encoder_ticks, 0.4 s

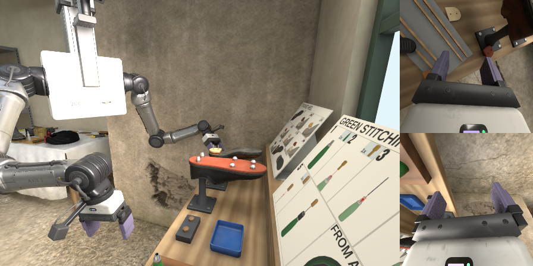R joints 47 18 -53 77 51 -90 95, 576 -95 101, 2 14 -99, -79 -61 -10, 94. L joints -13 18 46 108 59 -74 149, 359 543 122, 76 -14 -64, -2 -98 19, 65. Torso joints 395. Base. Camera 1036 -186 456, -73 64 -23, 66 75 0
2581,2250,1442,2923,2629,1021,3130,94,1897,2251,2572,3282,2716,1207,3744,65,395,0,0,2048

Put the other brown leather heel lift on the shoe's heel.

2581,2249,1442,2922,2628,1022,3130,94,1897,2185,2640,3243,2652,1292,3794,65,395,0,0,2048
